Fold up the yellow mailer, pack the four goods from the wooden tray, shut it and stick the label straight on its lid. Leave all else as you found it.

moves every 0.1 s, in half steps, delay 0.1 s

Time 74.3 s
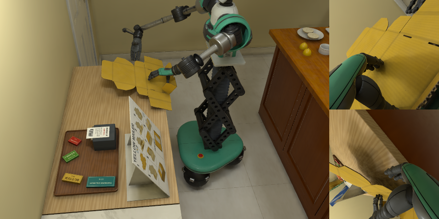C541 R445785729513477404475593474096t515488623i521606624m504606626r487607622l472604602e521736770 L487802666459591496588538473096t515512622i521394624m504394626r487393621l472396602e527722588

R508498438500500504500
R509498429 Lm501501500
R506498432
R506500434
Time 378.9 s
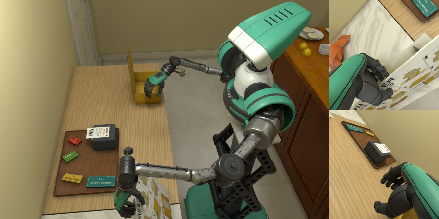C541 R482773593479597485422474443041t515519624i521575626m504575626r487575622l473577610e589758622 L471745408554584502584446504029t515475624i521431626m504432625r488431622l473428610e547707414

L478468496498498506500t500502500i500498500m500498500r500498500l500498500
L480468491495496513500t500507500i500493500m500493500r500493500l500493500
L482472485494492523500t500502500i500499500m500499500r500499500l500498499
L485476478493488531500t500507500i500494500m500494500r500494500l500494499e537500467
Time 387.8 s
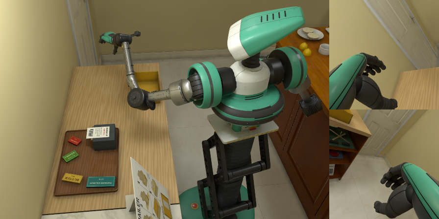C541 R629773653481597517427474564041t515519624i521575626m504575626r487575622l473577610e681757555 L422723640473590535556544430072t515497625i521410626m504409625r487409622l473409609e469730533

L502528421503470495500
L502534405505464495500
L499534403505462495500
L500536405503462495500
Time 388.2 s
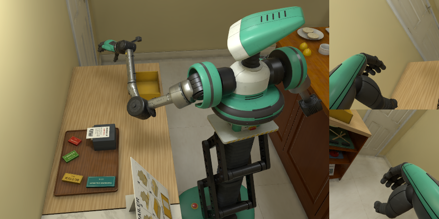C541 R629773653481597517427474564041t515519624i521575626m504575626r487575622l473577610e681757555 L422729624469590532570544444072t515497625i521410626m504409625r487409622l473409609e469734522

L500536407503462495500i500499500l500498499
L500536407502462493500
L500536405502462493500
L500536405502462493500l499497499
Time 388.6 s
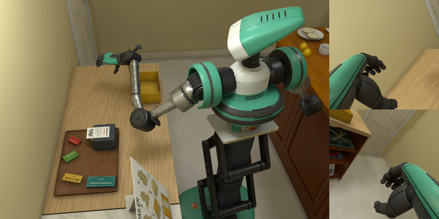C541 R629773653481597517427474564041t515519624i521575626m504575626r487575622l473577610e681757555 L422736604465590526584542467073t515497625i521409626m504409625r487409622l474410609e473740508

L500538405502462493500
L499540403505462495500
L497544404509462494500e548534453
L497546404509464494500e553532454
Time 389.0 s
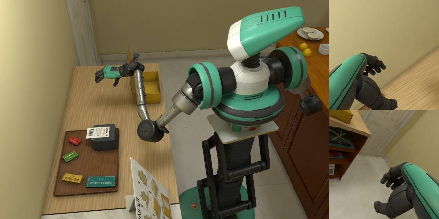C541 R629773653481597517427474564041t515519624i521575626m504575626r487575622l473577610e681757555 L422745584462590520592540493073t515497625i521409626m504409625r487409622l473408608e481748499

L497544402509464494500e556530458
L497544402509462494500e559528461
L497546402511462495500m500499500e559524465
L495546404511464495500e560522469
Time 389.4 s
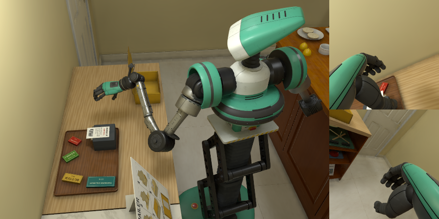C541 R629773653481597517427474564041t515519624i521575626m504575626r487575622l473577610e681757555 L421754563462591517592535520073t515497625i521409626m504409625r487409622l473408608e493754490

L495546404511464493500e559520473
L497544404511464493500e556516478
L497544404509462494500e555514481
L497544404509462494500e552512485
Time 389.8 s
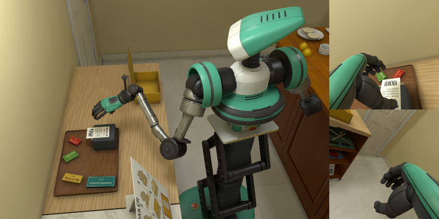C541 R629773653481597517427474564041t515519624i521575626m504575626r487575622l473577610e681758555 L420764543461591515584528546074t515497625i521409626m504409625r487409622l473408608e506758483

L496542406509464494500e547510491
L498540414508464492500e536510497
L500536422506464490500e521510503
L501532426503464489500e512508507
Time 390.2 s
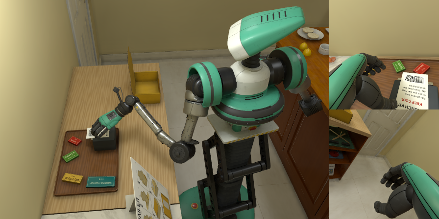C541 R629773653481597517427474564041t515519624i521575626m504575626r487575622l473577610e681757555 L420772523463592511570520568074t515497625i521409626m504409625r487409622l473408608e516761481

L501532428503464487500t500501500r500499500e507508511
L502528430503464487500e501506512
L502530432503464487500e498506511
L502530430503464487500
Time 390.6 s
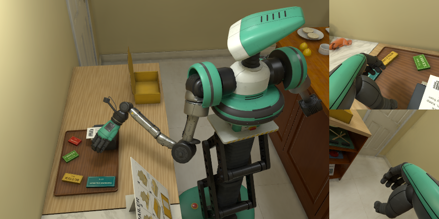C541 R629773653481597517427474564041t515519624i521575626m504575626r487575622l473577610e681757555 L421779508469595505551512585074t515498625i521409626m504409625r487408622l473408608e518762483

L502530430503466487500
L502528430503466487500
L502528430503464487500
L502530430503464487500e481496505
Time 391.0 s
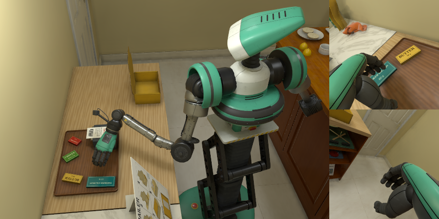C541 R629773653481597517427474564041t515519624i521575626m504575626r487575622l473577610e681758555 L421786493478598501529505596074t515498625i521409626m504409625r487408622l473408608e517763486

L502530430503464487500
L502528430503466487500
L501526434503468489500
L500516459501480494500
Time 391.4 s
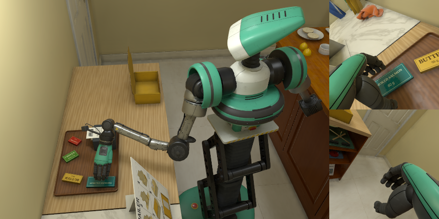C541 R629773653481597517427474564041t515519624i521575626m504575626r487575622l473577610e681757555 L422793478488599500504501600074t515498625i521409626m504409625r487408622l473408608e512763487

L501506485
hold
L500498502500500500500
L500502500500500498500i500499500m500499500l500498499
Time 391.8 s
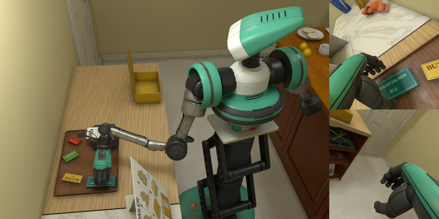C541 R629773653481597517427474564041t515519624i521575626m504575626r487575622l473577610e681757555 L422794474490599499498501600074t515498625i521409626m504409625r487408622l473408608e510762488

L497516497500500492500
L495530495501500485500
L495534497503500485500l499497499
L496530499502500489500
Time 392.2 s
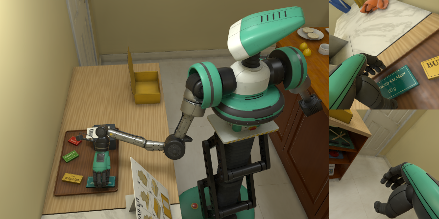C541 R629773653481597517427474564041t515519624i521575626m504575626r487575622l473577610e681757555 L422799473497600500498500600075t515498625i521408626m504408625r487408622l474409609e508761489

L498524499
L500520500
L502518500
L500516500
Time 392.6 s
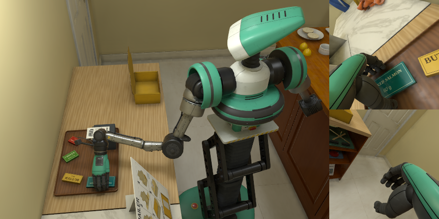C541 R629773653481597517427474564041t515519624i521575626m504575626r487575622l473577610e681757555 L422804473500600500498500600075t515498625i521408626m504408625r487408622l472406607e506761490

L500510500
hold
hold
Lt500496500i500503500m500505501r500505500l500505502
L501504498
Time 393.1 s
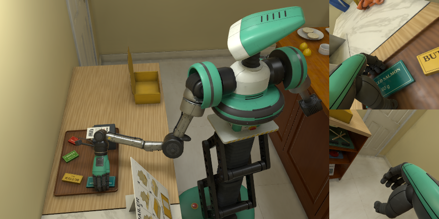C541 R629774653481597517427474564041t515519624i521575626m504575626r487575622l473577610e681757555 L422805474500600500498500600074t515498625i521408626m504410625r487408622l472406607e506761490

Lt500496500m500505500r500505500
Lt500496500i500503500m500505500r500505500l500505500
Lt500496500m500505500r500505500
L500502500i500503500m500505500r500505500l500503500
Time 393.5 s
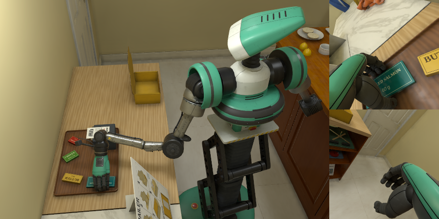C541 R629773653481597517427474564041t515519624i521575626m504575626r487575622l473577610e681757555 L422805473500600500498500600067t515494625i521411626m504414625r487414622l473412610e506761490

L500498500t500496500i500503500m500505500r500505500l500504500
L500494500t500496500i500503500m500505500r500505500l500505500
L500484500500500502500t500496500i500503500m500505500r500505500e502498491
L502472500499500506500t500501500i500504500m500505500r500505500l500504500e505498488
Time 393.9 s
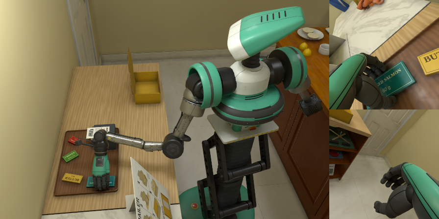C541 R629773653481597517427474564041t515519624i521575626m504575626r487575622l473577610e681757555 L422804473500600500498500600059t515490625i521415626m504419625r487420622l473418609e506761490

L502460500498500511500t500501500m500499500r500505500l500505500e512500489
L504452499499500515500i500504500m500498500r500505500l500505500
L502458501499500513500i500505500m500497500r500505500l500504500
L500478502i500505500r500505500l500505500
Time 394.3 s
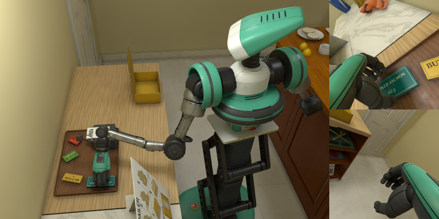C541 R629773653481597517427474564041t515519624i521575626m504575626r487575622l473577610e681757555 L422797473493600500498500600056t515491625i521419626m504420625r487426622l473424609e509761488

Li500505500r500505500l500505500
Li500506500r500505500l500505500
Li500506500r500505500l500505500
Li500507500r500505500l500505500
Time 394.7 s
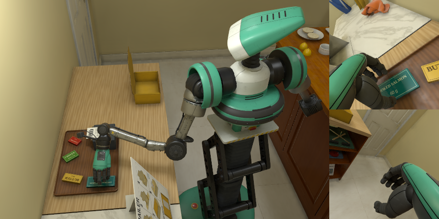C541 R629773653481597517427474564041t515519624i521575626m504575626r487575622l473577610e681757555 L422794473490600499498501600053t515491625i521426626m504419625r487432622l473430609e509762488

Li500507500r500505500l500505500
Li500507500r500505500l500505500
Li500507500r500505500l500505500
Li500507500r500505500l500505500
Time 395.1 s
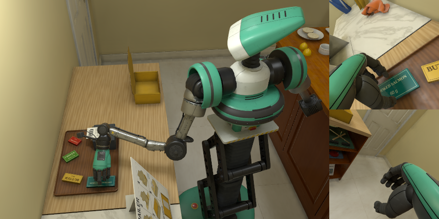C541 R629773653481597517427474564041t515519624i521575626m504575626r487575622l473577610e681757555 L422794473490600499498501600049t515491625i521435626m504419625r487439622l473436609e509762488

Li500507500r500505500l500505500
Li500507499r500505500l500505500
Li500507499r500505500l500505500
Li500507500r500504500l500505500
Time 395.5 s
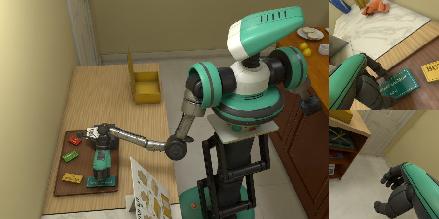C541 R629773653481597517427474564041t515519624i521575626m504575626r487575622l473577610e681757555 L422794473490600499498501600045t515491625i521443626m504419625r487445622l473442609e509762488

Lt500487499i500504499m500503500r500492500l500492500
Lt500494500i500502500m500501500r500496500l499495500
Lt500490500i500501500m500505500r500503500l500503500
Lt500492500m500505500r500506500l500506500
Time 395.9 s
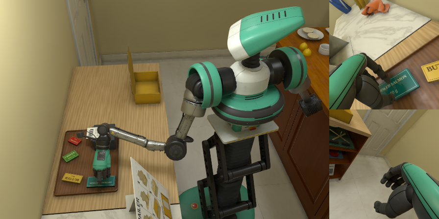C541 R629773653481597517427474564041t515519624i521575626m504575626r487575622l473577610e681757555 L422794473490600499498501600033t515483624i521449625m504421625r487442622l473440609e509762488

Lt500491500m500505500r500505499l500506500
Lt500492500m500505500
Lt500493500m500505500r500501500
Lt500494500m500505500
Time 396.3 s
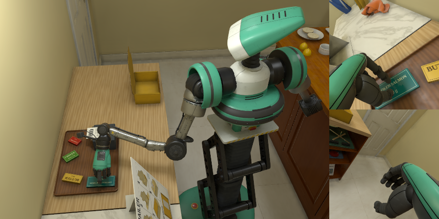C541 R629773653481597517427474564041t515519624i521575626m504575626r487575622l473577610e681757555 L422794473490600499498501600022t515475624i521450626m504427625r487449621l472447610e509762488

Lt500494500m500505500
Lt500494500m500505500
Lt500494500m500505500
Lt500494500m500505500
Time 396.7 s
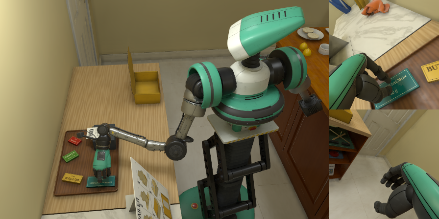C541 R629773653481597517427474564041t515519624i521575626m504575626r487575622l473577610e681757555 L422794473490600499498501600011t515467624i521450626m504433625r487449622l472447610e509762488

Lt500494500m500505500
Lt500495500m500505500
Lt500505500i500490500m500501500r500489500l500490500
Lt500512500i500485500m500494500r500484500l500484500
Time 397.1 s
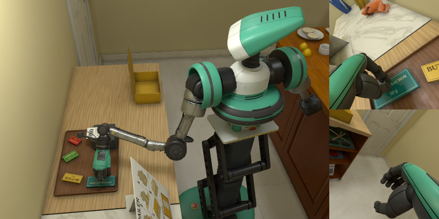C541 R629773653481597517427474564041t515519624i521575626m504575626r487575622l473577610e681757555 L422794473490600499498501600002t515461625i521449626m504439625r487449622l472447610e509762488

Lt500517500i500481500m500488500r500480500l500483500
Lt500518500i500480500m500485500r500482500l500483500
Lt500518500i500481500m500483500l499482500
Lt500518500i500482500m500482500r500483500l500484500
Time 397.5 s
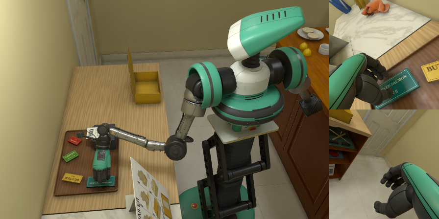C541 R629773653481597517427474564041t515519624i521575626m504575626r487575622l473577610e681757555 L422794473490600499498501600033t515477625i521430626m504429625r487428622l472428610e509762488

Lt500516500i500485500m500485500r500484500l501487499
hold
Lt500505499l501495498
hold
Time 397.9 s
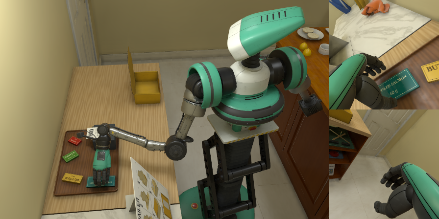C541 R629773653481597517427474564041t515519624i521575626m504575626r487575622l473577610e681757555 L422794473490600499498501600072t515496625i521410626m504410626r487410622l473411609e509762488

L500506500501500498500
L498524500501500487500
L498536500502500483500
L498536500501500487500
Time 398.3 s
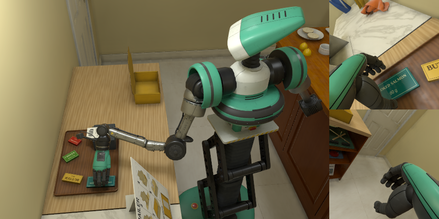C541 R629773653481597517427474564041t515519624i521575626m504575626r487575622l473577610e681757555 L422796473494600500498500600074t515498624i521409626m504409626r487408622l473409608e508761488

L498528500501500494500
L500522500
L500518500t500497501i500502500m500502500r500502500l499500500
L500512500t500493501i500501500m500501500
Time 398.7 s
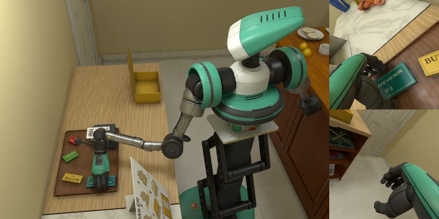C541 R629773653481597517427474564041t515519624i521575626m504575626r487575622l473577610e681757555 L422803473500600500497500600074t515498624i521409626m504409626r487408622l473409608e506761489

L500506500t500498500i500499500r500501500
Li500499500r500501500
Lt500490500i500505500m500504500
Lt501482499i500510500m500506499r500505500l500502500
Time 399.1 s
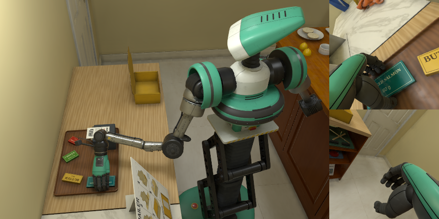C541 R629773653481597517427474564041t515519624i521575626m504575626r487575622l473577610e681757555 L422805473500600500498500600070t515494625i521409626m504410625r487410622l473411609e506761490

Lt501472497i500515500m500509499r500506500l500503500
Lt501475495i500515499m500510499r500508500l499506500
Lt501476495i500518498m500512499r500508500l499505499
Lt501476494m500512498r500504500
